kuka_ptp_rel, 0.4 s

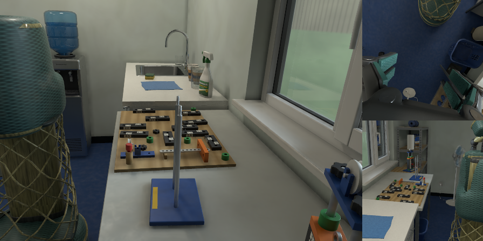R joints 152 14 34 112 -32 -56 46, 635 -38 267, 0 0 -100, 0 100 0, 112. Torso joints 620. Base. Camera 1358 484 494, -91 23 -35, 23 97 4

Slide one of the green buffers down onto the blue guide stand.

PTP_REL {A1 -0.01, A2 -0.05, A3 0.05, A4 -0.10, A5 0.06, A6 -0.06, A7 -0.01}
SET_base({forward -0.2, left 0.0, turn_left 6.19})
